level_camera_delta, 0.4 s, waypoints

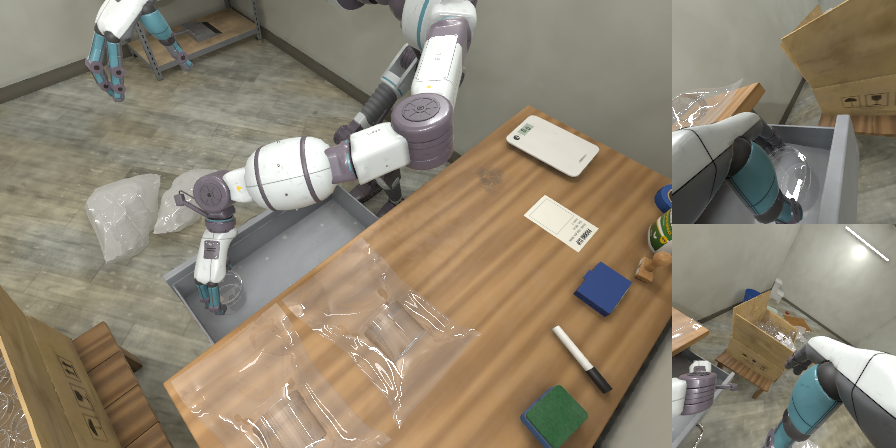R -350 403 635, 0 100 0, -74 0 -67, 119, tips 21 -14 152, 30 130 154, 6 130 155. L -277 819 401, 0 100 0, 7 0 100, 87, tips 21 -8 153, 29 -115 156, 5 -115 154. Camera 1544, 1 81 58, 100 -1 0

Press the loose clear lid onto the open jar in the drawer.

R509556521495486498500i500500500m500500500 L500503500501500500503t500502500i500499501m500499500
